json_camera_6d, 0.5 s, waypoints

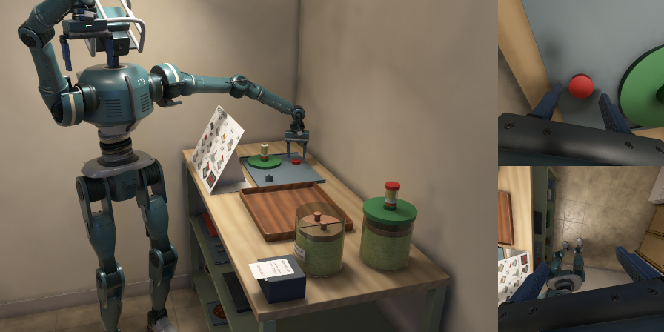R -449 -288 1360, 0 93 38, -78 24 -59, 110. L 224 -50 2285, 0 93 38, -98 -7 16, 62. Base. Camera 1721, 0 -93 -38
{"right": {"position": [-0.449, -0.288, 1.360], "rotation": [0.632, 0.293, -0.718, -0.775, 0.237, -0.586], "gripper": 0.110}, "left": {"position": [0.224, -0.050, 2.285], "rotation": [-0.176, 0.371, -0.912, -0.984, -0.066, 0.163], "gripper": 0.062}, "base": [0.000, 0.000, 0.000]}

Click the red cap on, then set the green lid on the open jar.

{"right": {"position": [-0.448, -0.288, 1.359], "rotation": [0.632, 0.293, -0.717, -0.775, 0.236, -0.586], "gripper": 0.110}, "left": {"position": [0.225, -0.028, 2.290], "rotation": [-0.176, 0.372, -0.912, -0.984, -0.066, 0.163], "gripper": 0.062}, "base": [0.000, 0.000, 0.000]}
